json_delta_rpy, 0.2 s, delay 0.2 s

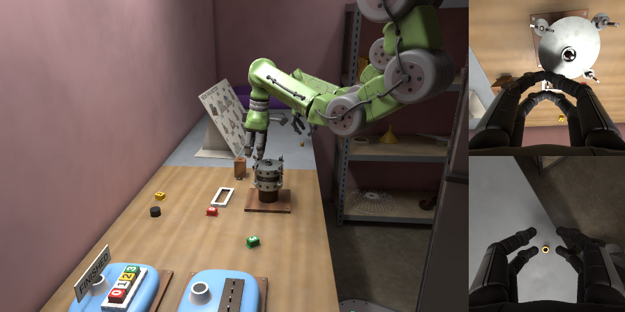R 477 -452 68, -5 -34 -94, -99 13 0, 30, tips 18 -23 146, 18 23 146, -18 23 146, -18 -23 146. L 458 83 147, 10 3 -99, -28 96 0, 0, tips 19 3 144, 18 -8 146, -18 -4 145, -18 4 145. Base. Camera -29 1008 563, 48 -79 -37, -86 -51 -4

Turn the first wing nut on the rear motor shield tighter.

{"left": {"position": {"x": -1.7, "y": -2.9, "z": -0.1}, "rotation": {"roll": -0.1, "pitch": 0.1, "yaw": -24.3}}}
